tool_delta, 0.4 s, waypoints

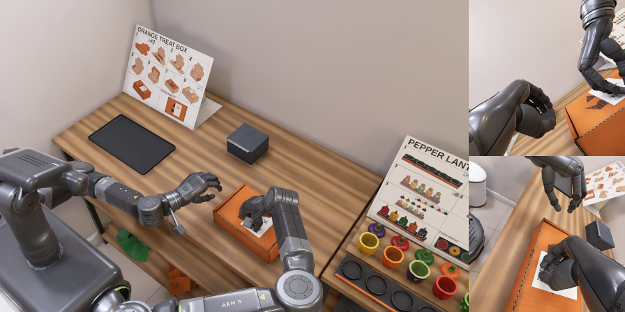R 52 1076 697, 5 99 -9, -62 10 78, 5, tips 15 36 125, 21 55 125, 4 57 124, -13 58 122, -28 60 109. L -69 1031 795, 55 71 44, -56 71 -44, 17, tips 15 -31 124, 21 -63 125, 4 -63 125, -12 -63 121, -27 -65 110. Base. Camera 1958, 0 74 68, 100 1 0

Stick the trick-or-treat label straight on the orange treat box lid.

R500498491500500500503t500500499i500503501m499501501l500500500 L500500500500500500499t500499499i499499501r500501500 B500500500
